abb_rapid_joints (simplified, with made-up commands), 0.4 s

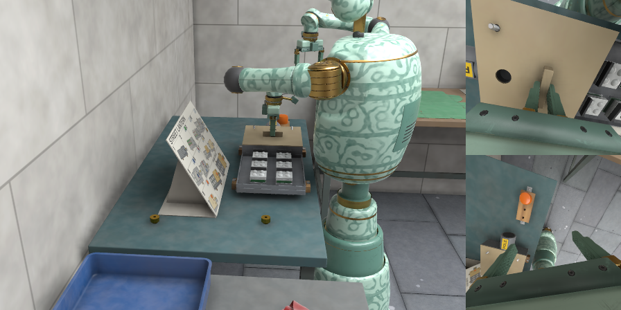R joints 125 71 -111 105 -118 117 -156, 419 -398 309, 1 0 -100, -50 -87 -1, 110. L joints 88 7 -103 98 109 -93 -30, 377 -26 114, 0 1 -100, -50 87 0, 15. Torso joints 399. Base. Camera -560 1578 792, 53 -75 -39, -82 -58 0
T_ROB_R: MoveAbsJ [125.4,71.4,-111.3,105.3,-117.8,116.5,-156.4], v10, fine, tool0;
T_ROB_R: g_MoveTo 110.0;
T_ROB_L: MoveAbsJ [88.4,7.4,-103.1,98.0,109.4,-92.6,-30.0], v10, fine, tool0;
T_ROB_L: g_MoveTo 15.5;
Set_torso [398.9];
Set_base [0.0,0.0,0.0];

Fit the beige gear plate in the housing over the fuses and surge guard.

T_ROB_L: MoveAbsJ [88.2,7.5,-103.2,98.1,109.2,-92.5,-30.0], v10, fine, tool0;
T_ROB_L: g_MoveTo 36.5;
Set_base [-0.1,0.1,0.0];
